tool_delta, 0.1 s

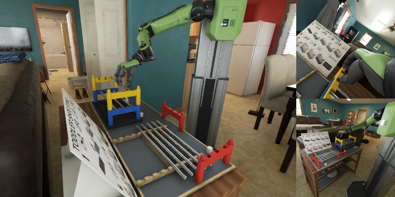R -118 198 760, -23 94 -24, -71 -33 -62, 26, tips 15 26 125, 23 67 126, 6 67 126, -10 40 66. Base. Camera 441, 1 34 94, 100 -3 0

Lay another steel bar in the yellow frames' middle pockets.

R502500500500500500499t500500500i499501500m499500500r500500499 B525501565
